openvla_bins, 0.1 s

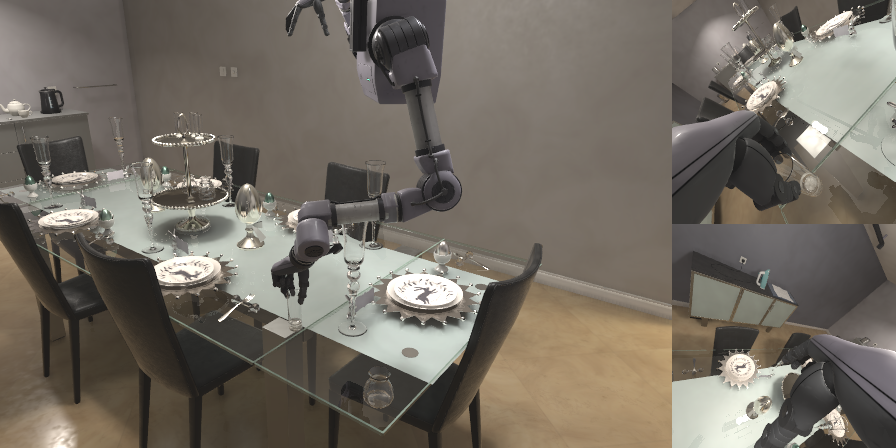R -89 -617 1607, 0 94 35, -99 4 -11, 96, tips 15 -12 123, 26 105 124, 5 106 125, -16 106 122, -40 102 103. L -107 186 1301, 0 94 35, 62 28 -73, 32, tips 15 -22 124, 22 -68 125, 5 -69 126, -11 -40 62, -27 -38 56. Base. Camera 791, 0 -94 -35

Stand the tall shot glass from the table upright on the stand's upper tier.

128 128 128 128 128 128 255 128 128 128 128 128 128 128 128 128 128 128 128 128 128 128 120 113 118 128 121 125 45 128 128 128 128 128 128 128 128 128 128 128 127 128 128 127 128 128 128
